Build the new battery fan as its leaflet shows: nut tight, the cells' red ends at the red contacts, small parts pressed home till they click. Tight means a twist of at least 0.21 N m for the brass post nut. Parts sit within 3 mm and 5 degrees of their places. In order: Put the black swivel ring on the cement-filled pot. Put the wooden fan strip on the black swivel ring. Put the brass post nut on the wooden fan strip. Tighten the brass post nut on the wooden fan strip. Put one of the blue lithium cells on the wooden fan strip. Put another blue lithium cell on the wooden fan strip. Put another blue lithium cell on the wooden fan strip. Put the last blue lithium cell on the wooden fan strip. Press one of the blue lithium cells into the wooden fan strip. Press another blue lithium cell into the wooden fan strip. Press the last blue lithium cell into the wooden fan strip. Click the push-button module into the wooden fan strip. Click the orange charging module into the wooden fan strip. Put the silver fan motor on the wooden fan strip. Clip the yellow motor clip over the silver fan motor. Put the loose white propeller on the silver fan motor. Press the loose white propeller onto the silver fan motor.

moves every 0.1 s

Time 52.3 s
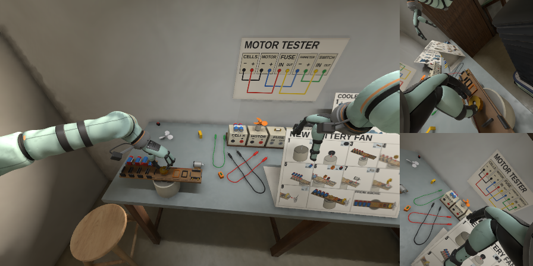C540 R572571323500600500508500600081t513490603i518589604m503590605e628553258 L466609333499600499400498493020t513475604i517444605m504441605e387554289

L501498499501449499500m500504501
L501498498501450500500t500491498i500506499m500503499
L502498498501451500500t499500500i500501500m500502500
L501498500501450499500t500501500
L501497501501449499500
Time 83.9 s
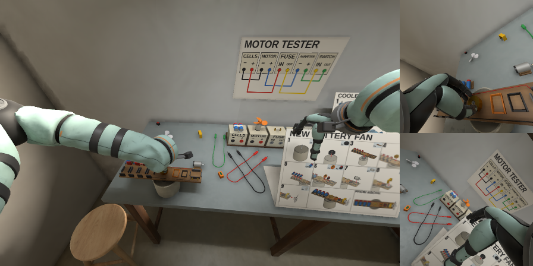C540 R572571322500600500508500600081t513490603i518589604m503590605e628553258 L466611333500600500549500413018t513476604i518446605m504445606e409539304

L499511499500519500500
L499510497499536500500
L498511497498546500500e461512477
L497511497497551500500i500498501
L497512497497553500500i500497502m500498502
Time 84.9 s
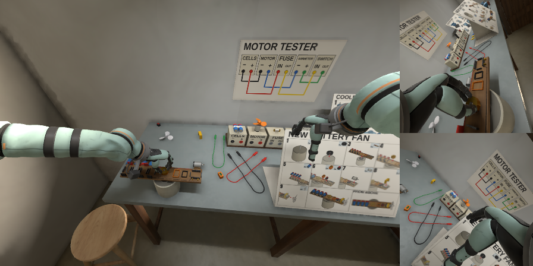C540 R572572324500600500508500600081t513490603i518589604m503590605e627554260 L467613335500600501416501446015t512476605i517448604m503447604e389538290

L496514501499534501500m500495503e499527505
L496514500499537501500t501499500i501492503e502533508
L497514500499544501500i501491503m499494503
L497514500499549501500t499499500m499493503
L498514499499549501500i501491502
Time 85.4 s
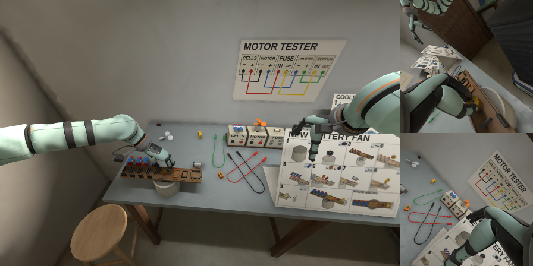C540 R572572324500600500508500600081t513490603i518589604m503590605e628554260 L466613335502600500402501520016t514476605i517448605m503448605e392550295

L498512499500543502500i502491502m500493502
L498502498500525502500t498499499i502490502m500492502
L498494497500503502500e503492502
L498492496501478502500t498500499i501499499
L499494496501459501500t500501500i500506498m500501499
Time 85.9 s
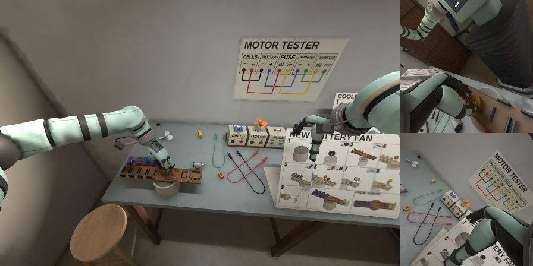C540 R572572323500600500508500600081t513490603i518589604m503590605e627553258 L466611333500600500413500550023t513475604i518438607m503441607e395550296

L499497497500452500500i499507498m500505498
L500499499500451500500
L500499500501454500500e491474487
L501498500501458500500
L501498499500460499500
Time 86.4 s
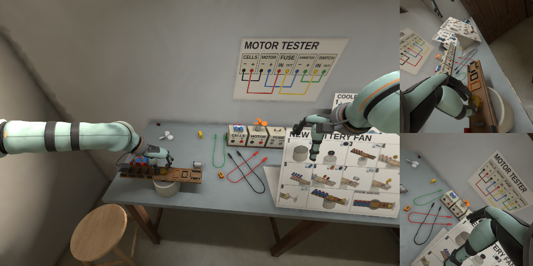C540 R572571323500600500508500600081t513490603i518589604m503590605e628553259 L466611334499600500406499465018t513476604i518445605m503445605e388538288

L501498498500461499500e498500499
L501499498500461500500
L500499500501456500500
L500498501502451500500
L501498500501450500500
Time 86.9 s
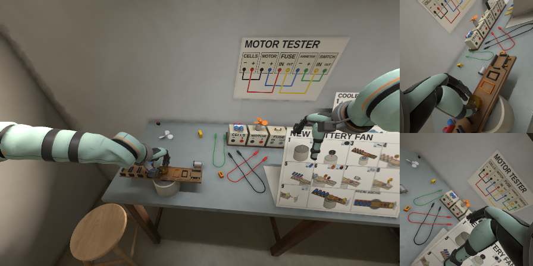C540 R572570322500600500508500600081t513490603i518589604m503590605e628553259 L466610333500600499469499405018t513476604i517445605m503445605e391539291

L501498500501450501500
L500499500500449502500
L500498500500453501500
L500498499501471502500
hold
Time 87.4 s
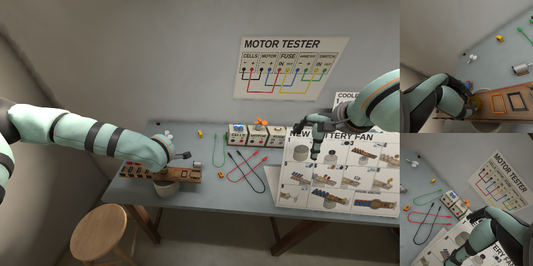C540 R572571322500600500508500600081t513490603i518589604m503590605e627553258 L466610333501600501548500412018t513476604i517445605m503445605e409536303

hold
hold
L499499499
hold
hold
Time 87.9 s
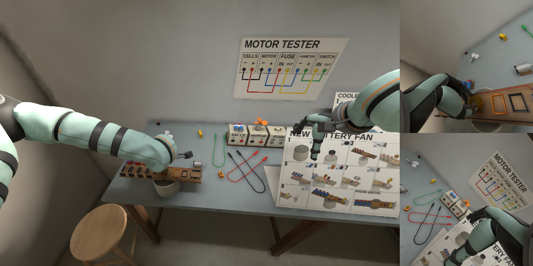C540 R572570322500600500508500600081t513490603i518589604m503590605e628553258 L466610333500600500549501413018t513476604i517445605m503445605e410536304

L500505499
L500511498
L499512499
L499513498499501499500
L500513498498508499500
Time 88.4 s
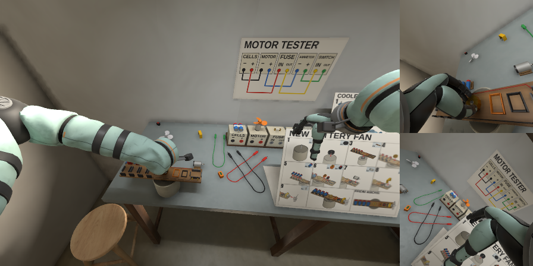C540 R572571323500600500508500600081t513490603i518589604m503590605e627553260 L466612335500600502549502413017t513476604i517446604m503446604e410538305

L499513498498515500500i501499501
L499513498498520500500m501499502
L500513498497522500500i501500502
L500513498497523500500
L500513499497523500500t496501501i501500502
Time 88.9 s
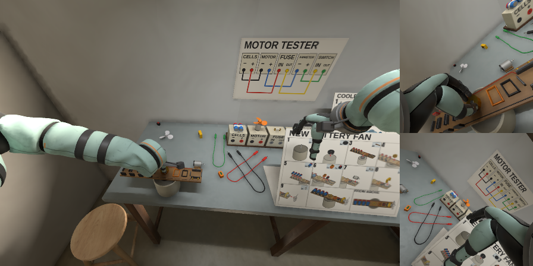C540 R572571323500600500508500600081t513490603i518589604m503590605e628553260 L466612335500600502515502401016t516475604i517445605m504448604e401541301

L500513498498523500500t495501501i502500501m500496503
L500513497498523500500t494501501e484506489
L500514498497522500500t493501500m500495502e489505491
L500512498497519500500t491502500i502500500e489503492
L499503498498512500500t490502500i502499500m501493503
